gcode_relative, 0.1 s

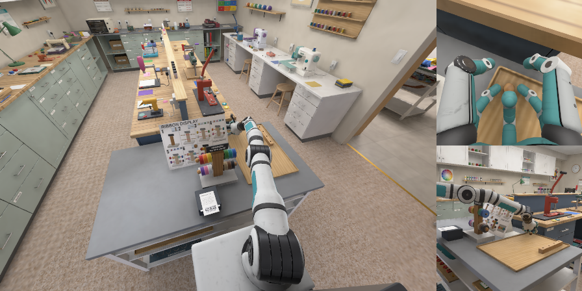R 918 -191 36, 64 29 -71, -29 -77 -57, 50, tips 0 -53 147, 50 -17 147, 14 19 147, 13 -17 94, -24 -8 147. Base. Camera 22 162 844, 67 -20 -71, -28 -96 0

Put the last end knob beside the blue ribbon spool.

G91 G1 X-0.3 Y0.0 Z-3.2 A0.0 B0.0 C0.0 S50.0
